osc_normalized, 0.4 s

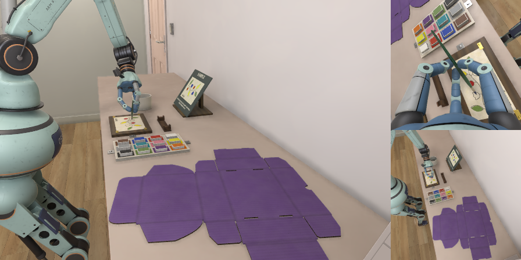R 339 11 88, 0 -67 -74, -48 65 -59, 10, tips 0 -13 146, 10 6 145, -11 7 146. Base. Camera 237 -1127 418, 28 89 -35, 96 -30 0

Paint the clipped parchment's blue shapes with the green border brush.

[0.001, -0.008, -0.032, 0.000, 0.000, 0.000, 1.00, 0.000, 0.000, 0.000, 0.000, 0.000, 0.000, 0.000, 0.000, 0.000, 0.000, 0.000, 0.000]
